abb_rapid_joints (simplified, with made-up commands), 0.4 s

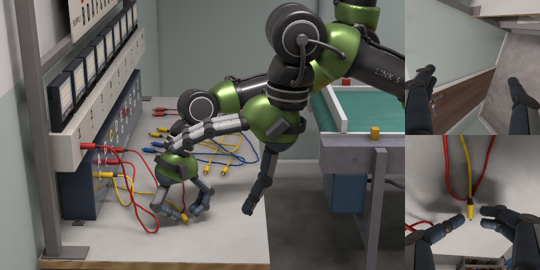R joints -18 1 79 13 -49 167, 458 -63 13, -17 3 -99, -87 -47 13, 23, tips 0 -21 129, 12 20 130, -12 20 131. L joints 6 -25 140 0 -109 0, 389 252 260, 71 7 -70, -70 -7 -71, 126, tips 0 75 145, 12 -74 147, -12 -74 147. Torso joints 733. Base. Camera 367 1064 645, 5 -93 -37, -100 -4 -2
T_ROB_R: MoveAbsJ [-18.4,0.6,79.4,13.1,-49.2,166.9], v10, fine, tool0;
T_ROB_R: g_MoveTo 23.4;
T_ROB_R: Set_thumb [0.0,-20.8,129.5];
T_ROB_R: Set_index [11.5,19.7,130.5];
T_ROB_R: Set_middle [-11.5,19.7,130.6];
T_ROB_L: MoveAbsJ [5.6,-25.5,140.0,-0.1,-109.1,0.1], v10, fine, tool0;
T_ROB_L: g_MoveTo 126.1;
T_ROB_L: Set_thumb [0.0,75.2,145.4];
T_ROB_L: Set_index [11.5,-74.0,146.5];
T_ROB_L: Set_middle [-11.5,-74.1,146.5];
Set_torso [732.6];
Set_base [0.0,0.0,0.0];

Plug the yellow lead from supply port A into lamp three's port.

T_ROB_R: MoveAbsJ [-16.9,1.5,75.5,14.5,-46.2,164.0], v50, fine, tool0;
T_ROB_R: g_MoveTo 15.6;
T_ROB_R: Set_thumb [0.0,-16.3,129.6];
T_ROB_R: Set_index [11.5,15.2,130.5];
T_ROB_R: Set_middle [-11.5,15.2,130.6];
T_ROB_L: MoveAbsJ [5.6,-25.4,140.0,-0.1,-109.2,0.1], v10, fine, tool0;
T_ROB_L: Set_index [11.5,-74.1,146.5];
